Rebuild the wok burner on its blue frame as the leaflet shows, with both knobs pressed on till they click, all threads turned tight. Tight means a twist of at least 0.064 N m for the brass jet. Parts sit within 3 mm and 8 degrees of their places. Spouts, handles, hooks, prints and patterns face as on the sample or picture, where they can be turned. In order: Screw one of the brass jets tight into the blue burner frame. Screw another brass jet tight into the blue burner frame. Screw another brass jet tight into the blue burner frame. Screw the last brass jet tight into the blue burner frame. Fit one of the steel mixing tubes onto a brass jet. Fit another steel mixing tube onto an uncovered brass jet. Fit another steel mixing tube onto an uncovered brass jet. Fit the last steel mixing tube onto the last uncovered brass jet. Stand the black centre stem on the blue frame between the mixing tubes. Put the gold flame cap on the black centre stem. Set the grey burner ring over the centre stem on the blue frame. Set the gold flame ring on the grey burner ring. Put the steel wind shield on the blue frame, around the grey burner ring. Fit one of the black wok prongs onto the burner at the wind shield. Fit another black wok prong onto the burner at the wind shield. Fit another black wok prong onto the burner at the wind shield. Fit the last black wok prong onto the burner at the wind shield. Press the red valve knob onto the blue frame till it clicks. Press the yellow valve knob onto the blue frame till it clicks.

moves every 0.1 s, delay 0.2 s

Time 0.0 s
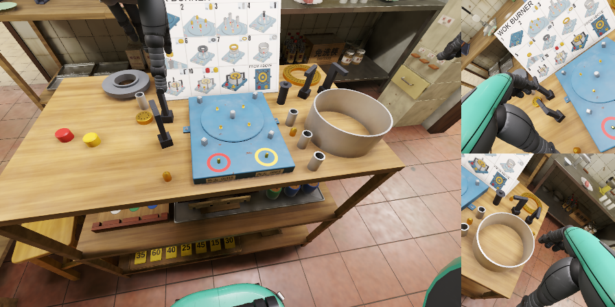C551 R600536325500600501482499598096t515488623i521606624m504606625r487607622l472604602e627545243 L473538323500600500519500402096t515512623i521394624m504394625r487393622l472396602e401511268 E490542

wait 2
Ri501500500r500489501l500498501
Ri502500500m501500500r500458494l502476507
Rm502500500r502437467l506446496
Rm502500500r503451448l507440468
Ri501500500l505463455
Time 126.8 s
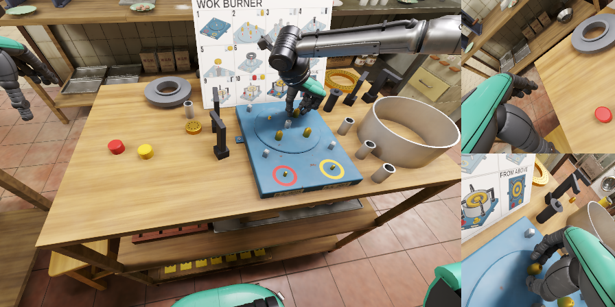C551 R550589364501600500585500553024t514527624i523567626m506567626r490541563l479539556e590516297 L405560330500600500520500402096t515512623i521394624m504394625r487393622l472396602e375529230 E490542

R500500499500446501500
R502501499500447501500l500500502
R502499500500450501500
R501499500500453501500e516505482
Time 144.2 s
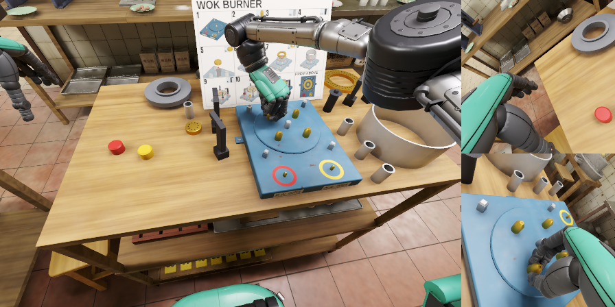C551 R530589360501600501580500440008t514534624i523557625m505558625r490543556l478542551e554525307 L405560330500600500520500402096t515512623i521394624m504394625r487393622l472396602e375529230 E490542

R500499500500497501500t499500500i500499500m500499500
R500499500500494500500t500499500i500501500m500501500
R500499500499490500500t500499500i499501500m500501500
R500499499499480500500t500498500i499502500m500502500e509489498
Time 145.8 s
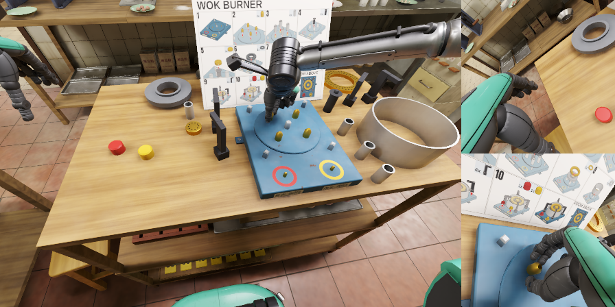C551 R530589360500600499536501593025t515527624i524567626m506567625r490541565l478540558e591513296 L405560330500600500520500402096t515512623i521394624m504394625r487393622l472396602e375529230 E490542

R501500501500453502500
R501500501500457502500l501499501e513505490
R501500501500460501500
R501499502500462501500e505518499
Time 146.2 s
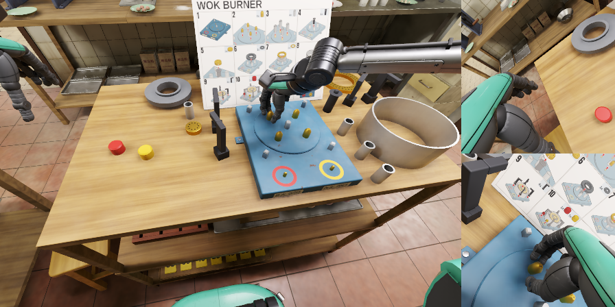C551 R530589359500600499465501594025t515527624i524567626m506567625r490540566l478540559e604517287 L405560330500600500520500402096t515512623i521394624m504394625r487393622l472396602e375529230 E490542

R501500501500461501500
R501501501500459501500
R500498502500458501500
R500500500500454501500
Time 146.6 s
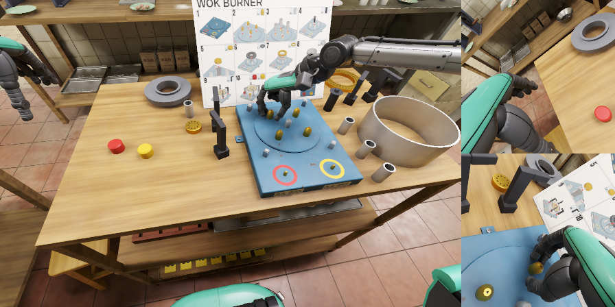C551 R531589359501600499417501555025t515527624i524567626m506567625r490540566l479539560e606522286 L405560330500600500520500402096t515512623i521394624m504394625r487393622l472396602e375529230 E490542

R500500500500448501500
R500500500500443501500e458512529
R499500501500442501500
R499500501500442501500
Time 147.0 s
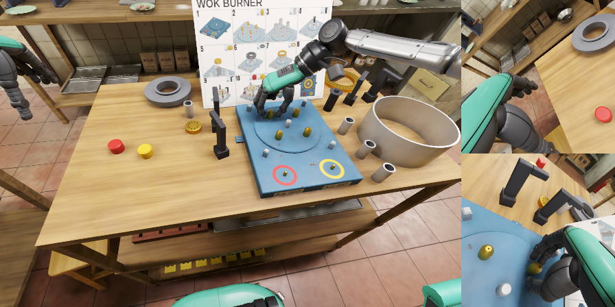C551 R531589360501600500400501492025t515527624i524567626m506567625r490540566l479539560e599529293 L405560330500600500520500402096t515512623i521394624m504394625r487393622l472396602e375529230 E490542

R499501500500443500500e432504525
R499500500501443500500
R500498500501443499500
R500500499500452499500e437501506
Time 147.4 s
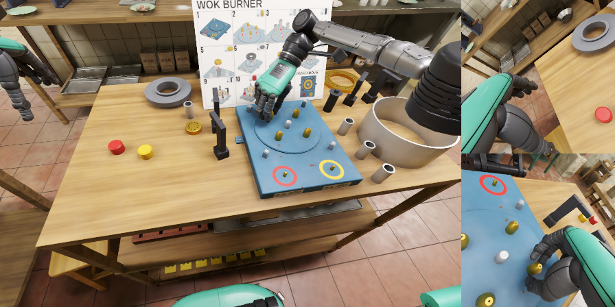C551 R530590360499600500436499423025t515527624i524567626m506567625r490540566l479539560e576533304 L405560330500600500520500402096t515512623i521394624m504394625r487393622l472396602e375529230 E490542

R500499499500464498500e453495501
R501498501501474498500e468492499
R501498500501477499500e477490499
R501499500500478500500
